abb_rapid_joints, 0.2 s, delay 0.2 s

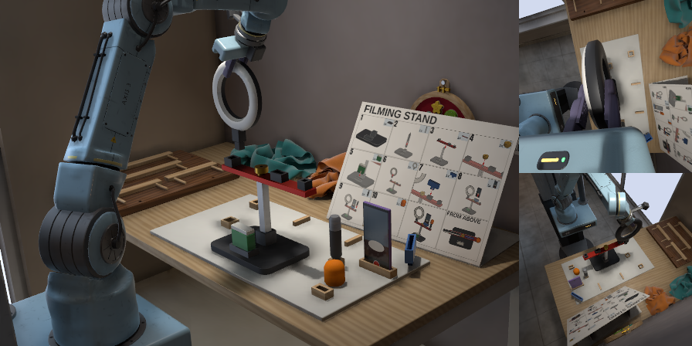R joints -27 28 -20 74 15 94 62, 584 240 398, -2 55 -83, 100 1 -1, 22. Torso joints 525. Base. Camera -407 -1090 738, 58 74 -33, 77 -63 -7
MoveAbsJ [-26.8,28.1,-20.5,73.7,15.3,94.3,61.5], vmax, fine, tool0;
g_MoveTo 21.6;
Set_torso [525.0];
Set_base [0.0,0.0,0.0];

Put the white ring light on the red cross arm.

MoveAbsJ [-28.0,22.1,-20.8,82.0,14.8,91.8,60.9], vmax, fine, tool0;
g_MoveTo 0.0;
Set_base [-0.1,0.0,0.0];
